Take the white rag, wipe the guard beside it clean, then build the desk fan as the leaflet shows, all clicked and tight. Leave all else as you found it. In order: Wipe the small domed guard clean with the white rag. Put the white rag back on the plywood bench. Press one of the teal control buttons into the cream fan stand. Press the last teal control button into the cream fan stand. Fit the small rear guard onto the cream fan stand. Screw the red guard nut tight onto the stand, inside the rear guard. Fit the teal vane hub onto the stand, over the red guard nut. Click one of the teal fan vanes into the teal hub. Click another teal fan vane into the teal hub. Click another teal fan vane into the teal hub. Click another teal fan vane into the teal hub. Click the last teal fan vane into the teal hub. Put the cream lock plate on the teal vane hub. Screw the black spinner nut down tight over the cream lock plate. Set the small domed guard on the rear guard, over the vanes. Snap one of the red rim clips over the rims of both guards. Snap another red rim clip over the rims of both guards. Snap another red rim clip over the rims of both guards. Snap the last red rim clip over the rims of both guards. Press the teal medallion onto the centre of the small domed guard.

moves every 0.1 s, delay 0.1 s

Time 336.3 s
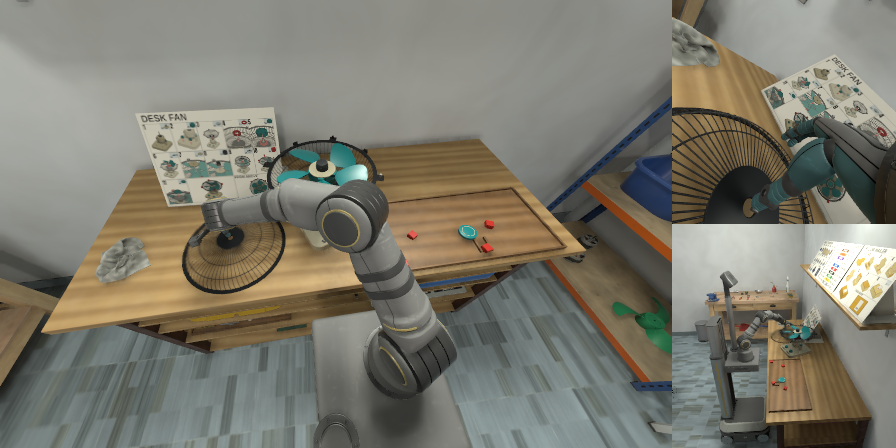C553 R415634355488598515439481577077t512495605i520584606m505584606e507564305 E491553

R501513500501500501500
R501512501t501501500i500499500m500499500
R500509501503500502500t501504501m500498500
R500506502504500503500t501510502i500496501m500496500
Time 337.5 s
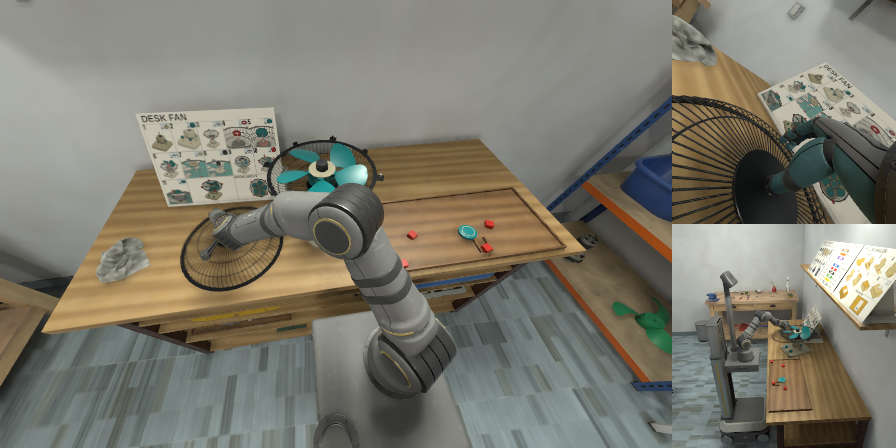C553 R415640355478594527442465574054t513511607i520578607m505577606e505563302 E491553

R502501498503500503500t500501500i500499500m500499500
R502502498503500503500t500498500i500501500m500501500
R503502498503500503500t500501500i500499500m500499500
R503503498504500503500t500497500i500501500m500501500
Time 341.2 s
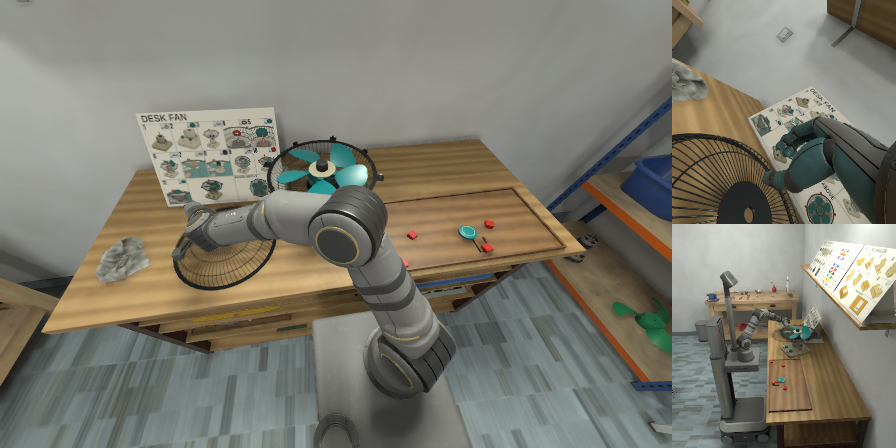C553 R407625350475592531443460572050t513509606i520572607m506572606e505560298 E491553

R500510510495500495500
R500510510494500495500t500494499
R500510510494500496500m500501500
R500509510494500496500i500501500
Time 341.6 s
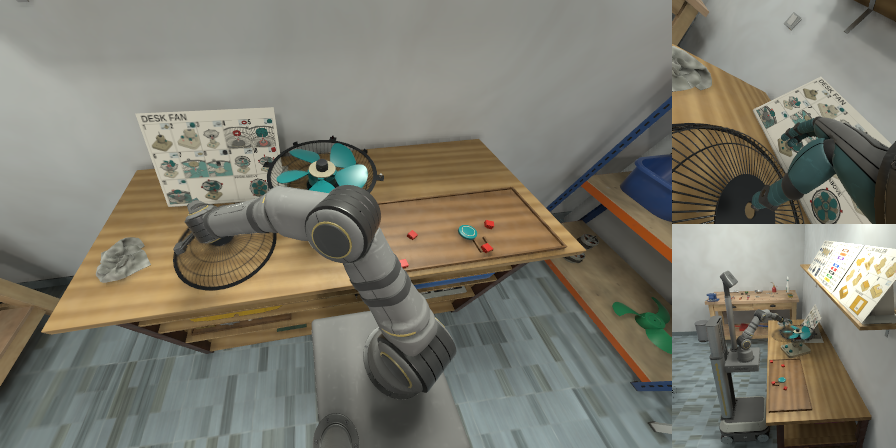C553 R407629353480595524441469574076t513495604i520583605m505584605e504564301 E491553

R500509509495500496500
R500508508495500496500
R500507507496500497500
R501506507496501497500
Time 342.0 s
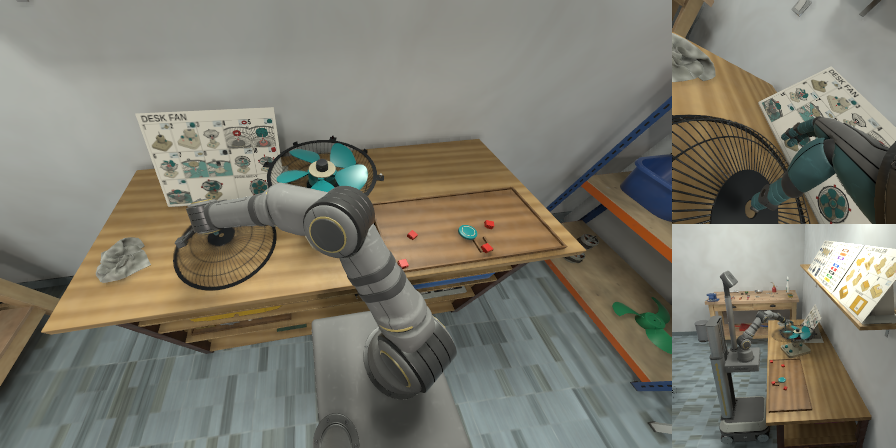C553 R407632356485597518440476576076t513495605i520584605m505584605e503567305 E491553

R501504505
R501503503498500499500
R501502502499500499500
hold
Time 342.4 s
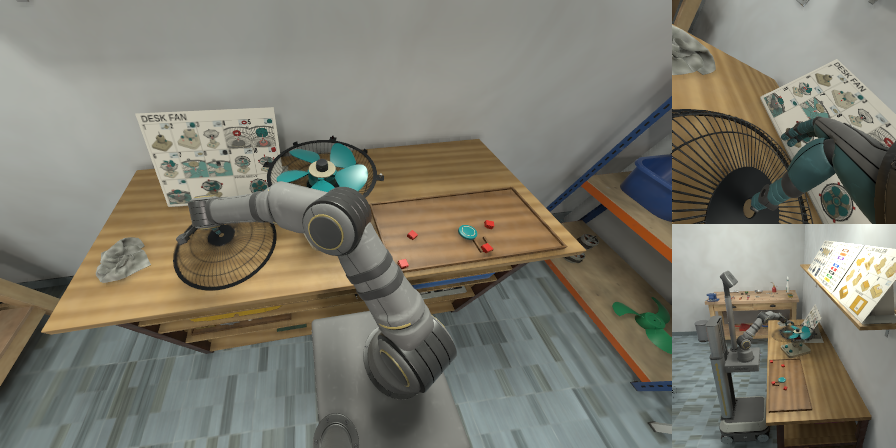C553 R407634358487598516440480577076t513495605i520584605m505584605e502569307 E491553

hold
R500499501
hold
hold
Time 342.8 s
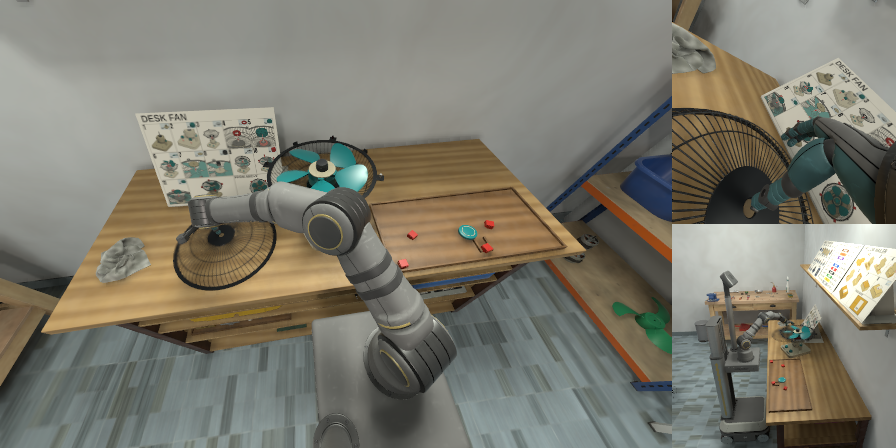C553 R407634358488598516440480577076t513495605i520584605m505584605e502570307 E491553

hold
R501504501
R501509501
R501511501
R501510501
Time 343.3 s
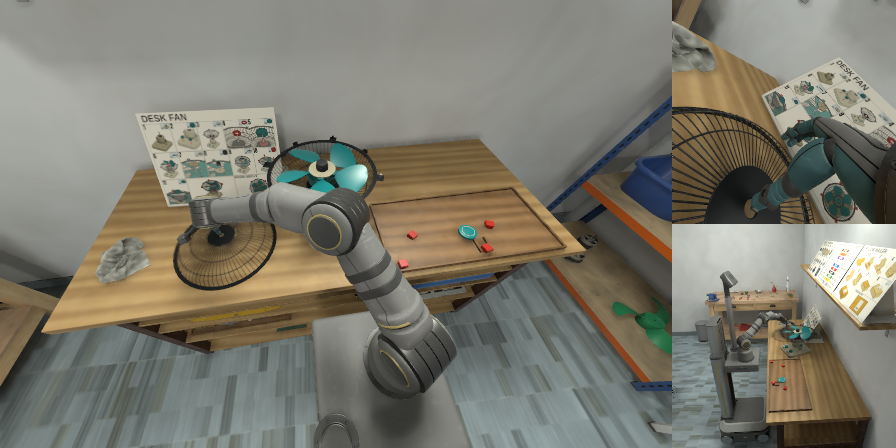C553 R407636358488598516440480577076t513495605i520584605m505584605e501570307 E491553

R501508502
R500507502
R500505502500500501500
R500504502501500501500
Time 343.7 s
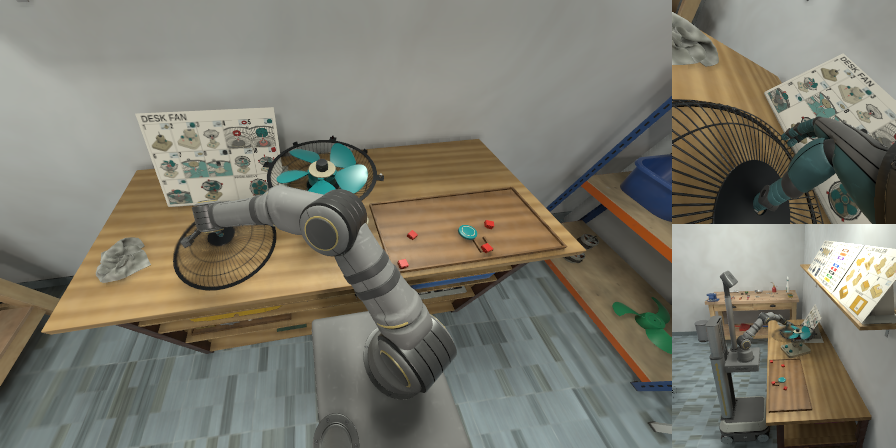C553 R407639358488598516440480577077t512494604i520584605m505584605e500571308 E491553

R500504502502500502500
R500503501502500502500
R500503501502500502500t501501500
R501502500502500502500
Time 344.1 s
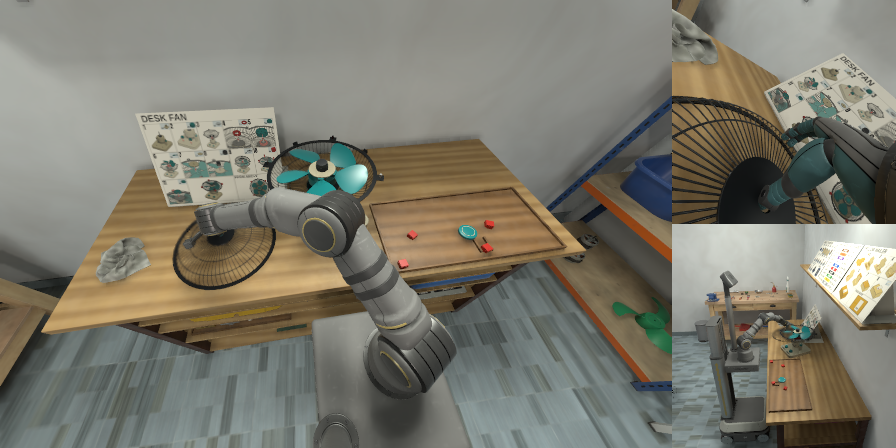C553 R406640359486597518440477577077t512494604i520584605m505584605e500571307 E491553

hold
Rt501501500
hold
hold
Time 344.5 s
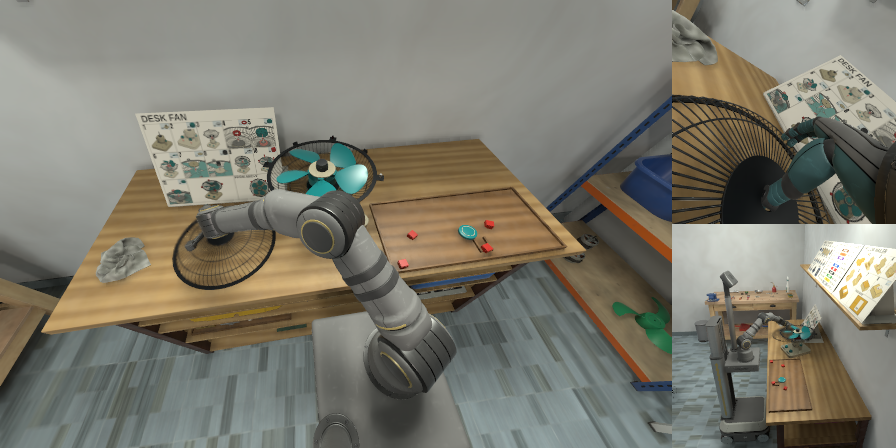C553 R406641359484597519440475576075t513496604i520584605m505584605e499571307 E491553

R501500500502500502500t500502500i500499500m500499500
R501499500504500503500t500507501i500497501m500497500
R502499499505500503500t500513501i500494501m500494500
R502498499504500503500t501512501m500494500
R502499498504500503500t501515501i500493501m500493500
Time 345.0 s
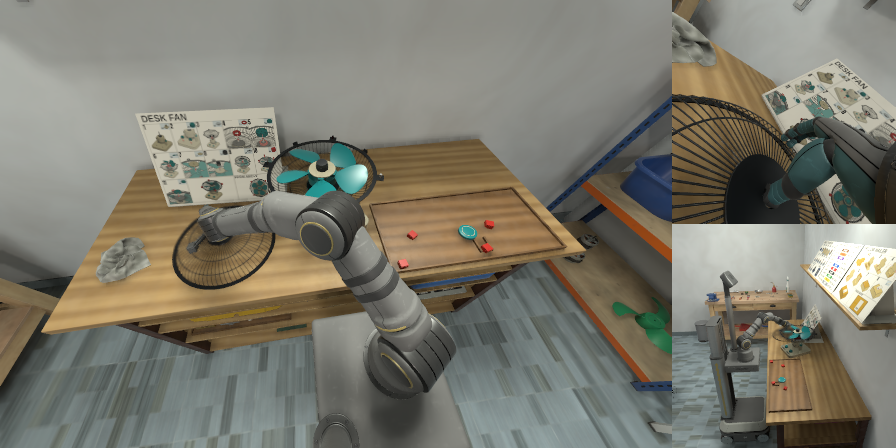C553 R407641359482596523441470575064t513503605i520580606m505580605e499570305 E491553

R502499498503500504500t500509500i500497500m500497500
R502499498503500503500t500509500i500497500m500497500
R503499499503500502500t500503500i500499500m500500501
R503499499503500502500t500505500i500499500m500499500
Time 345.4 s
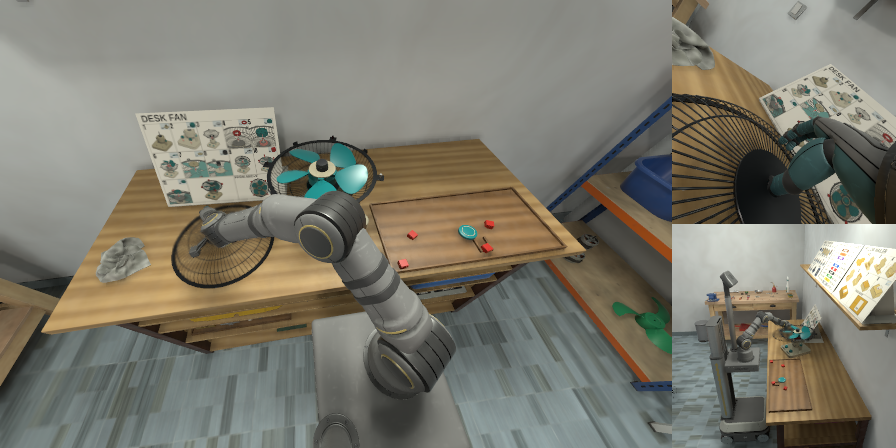C553 R407641358478594527442465574050t513512606i520575606m505575605e499568303 E491553

R503500498503500502500t500501500i500501500m500501500
R503500498503500502500t500504500i500499501m500499500
R502500498503500502500t500501500i500501500m500501500
R502501498503500503500t500503500i500499500m500499500
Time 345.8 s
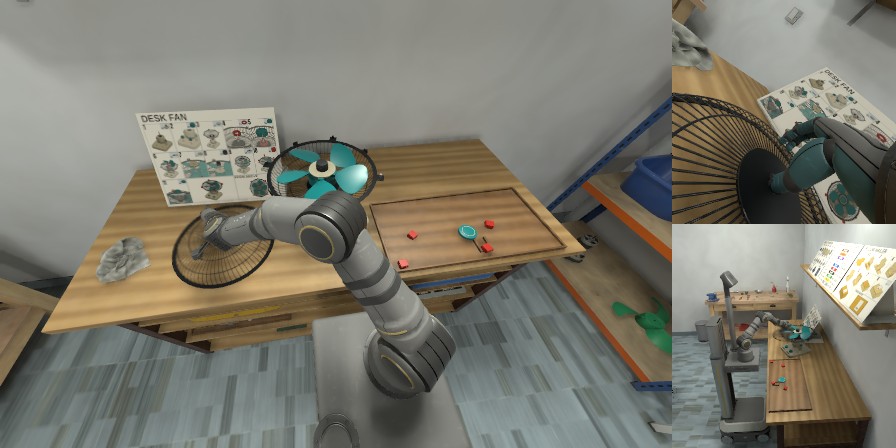C553 R408641357476592530443462573049t513514606i520575607m505575606e500567303 E491553

R502501498t500499500i500501500m500501500
R503502498502500502500t500502500i500499500m500499500
R503502498t500504499i500498500m500498500
R502502498502500501500
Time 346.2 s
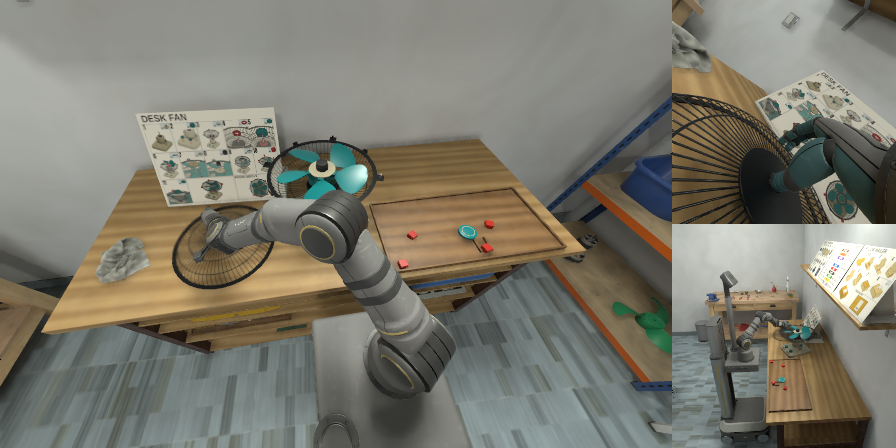C553 R408641357474591532444458572047t513515606i520575607m505575606e500567302 E491553

hold
R501501500
Rt500498500i500502500m500502500
Rt501500500i500501500m500501500
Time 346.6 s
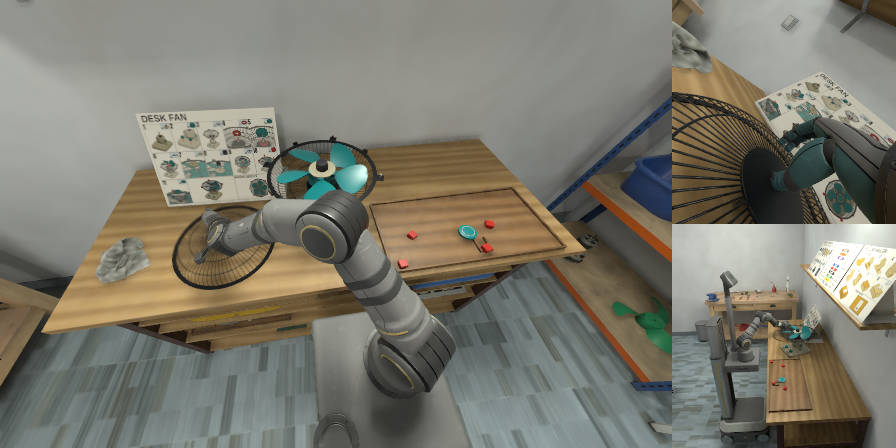C553 R408641356474591533444458571044t513516606i520573607m505573606e500567302 E491553

Rt501502500i499500500m499500500
Ri500499500m500499500
Ri500499500
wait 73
Rt500499500i500502500m500501500
R501500501501500501500t500501500i500501500
R501499501t500502500i500499500m500499500
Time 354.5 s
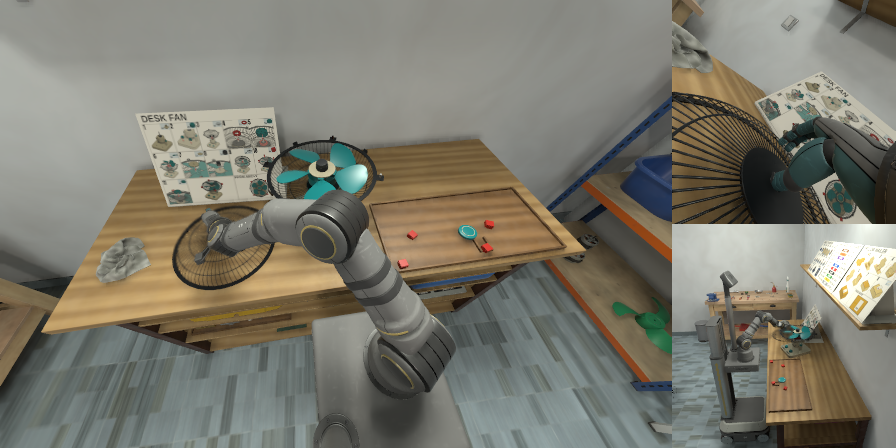C553 R408641356473590533444457571046t513515606i520574607m505574606e500567302 E491553

R501498500t500503499i500499500m500499500
R501497500
R501496500
R501494501
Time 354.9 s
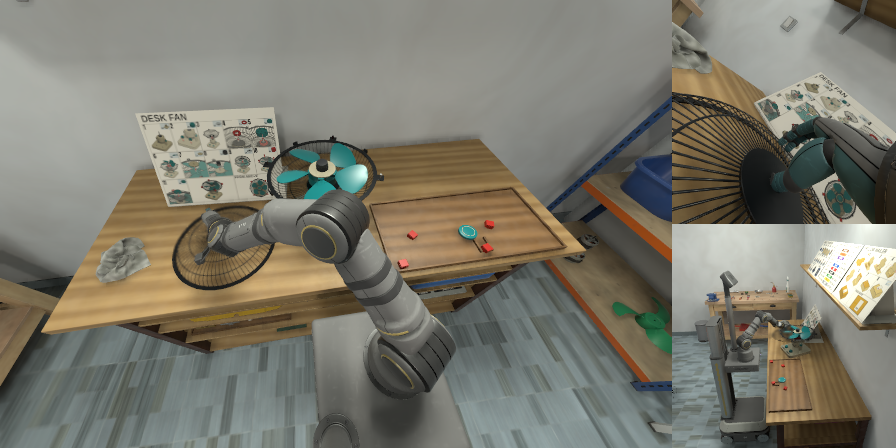C553 R408640356473590534444457571046t513515606i520573607m505573606e501567302 E491553

R501493501
R500492501
R499491500
R498490499
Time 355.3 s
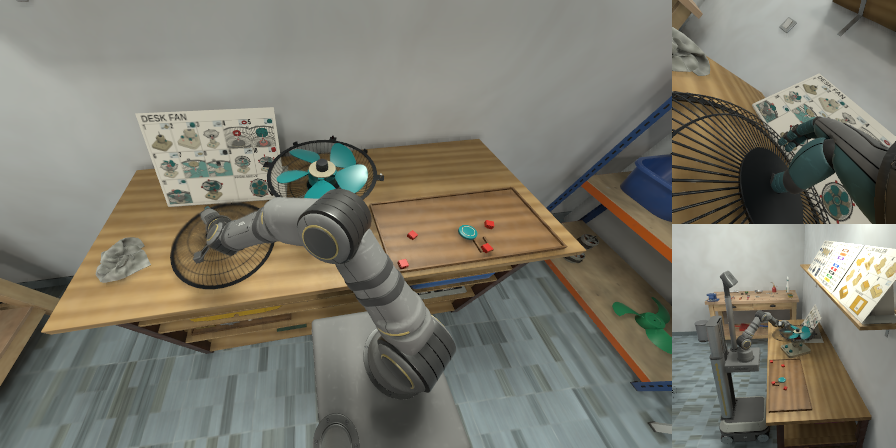C553 R408638356473590534444457571045t513515605i520573607m505573606e501566302 E491553

R498490499
R499490499t501515496i500487498m500487498
R499491499
R499491499
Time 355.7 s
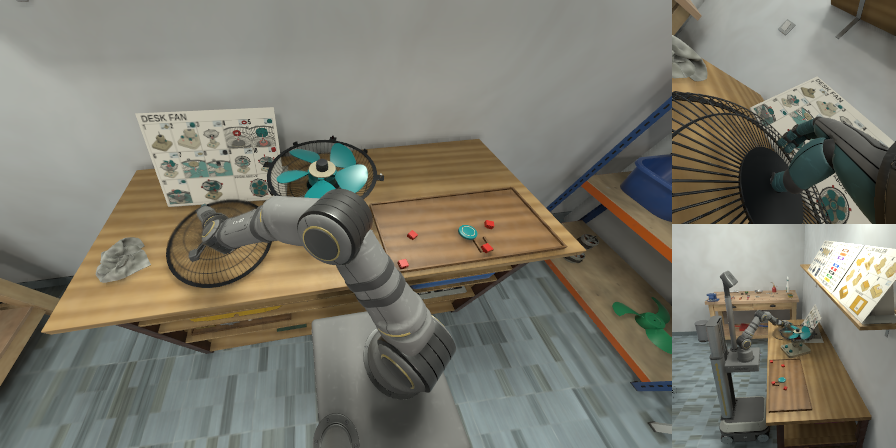C553 R407635356473590534444456571035t513518605i520565606m505566605e501565301 E491553

hold
R500496500
hold
hold
hold
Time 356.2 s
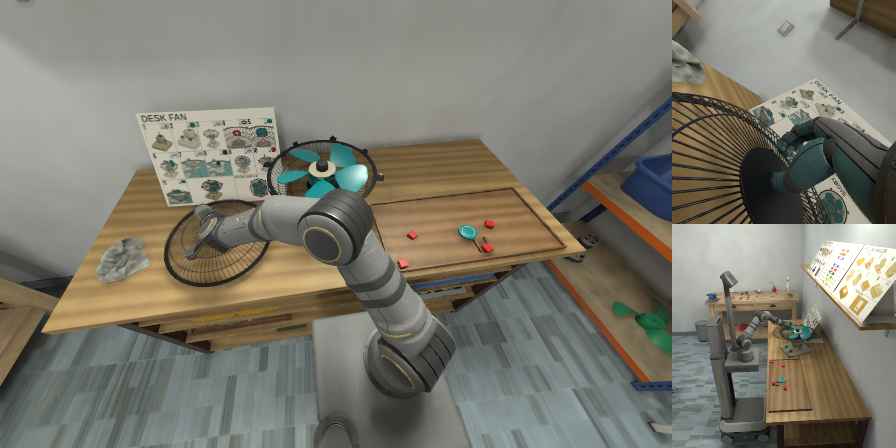C553 R407633356473590534444456571033t513518605i520563605m505563604e501565300 E491553

R500490500
R499481499
R498471498
R498466498
R498456499
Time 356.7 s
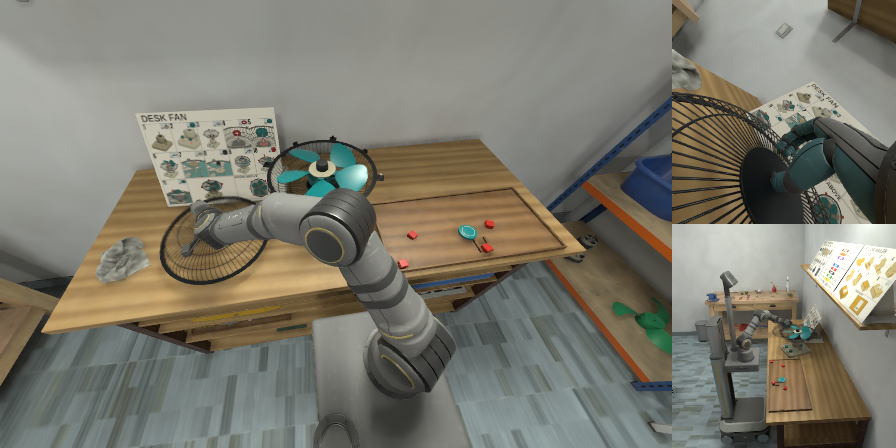C553 R406627355473590534444456571033t513518605i520563605m505563604e503562298 E491553

R500447500
R501441500
R502440500
R501440500
